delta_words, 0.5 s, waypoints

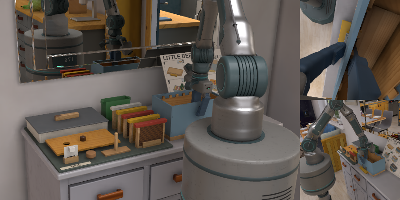R 213 653 1714, -1 100 0, -50 0 86, 12. Base. Camera 748, 1 33 94, 100 -3 0

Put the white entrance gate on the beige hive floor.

R up 2 away 1 tipaway 0 open 15 B500500500
